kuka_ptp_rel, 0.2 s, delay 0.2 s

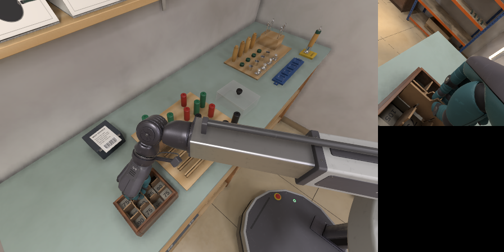R joints -29 90 239 37 -75 -71, 649 468 973, -1 3 -100, -10 99 3, 0, tips 15 42 121, 21 55 121, 5 53 122, -8 26 70, -16 30 61. Torso joints 676. Base. Camera 438 480 1538, 39 -43 -81, -74 -67 0

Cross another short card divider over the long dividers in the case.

PTP_REL {A1 0.05, A2 -0.37, A3 -0.5, A4 0.07, A5 0.27, A6 -0.27}
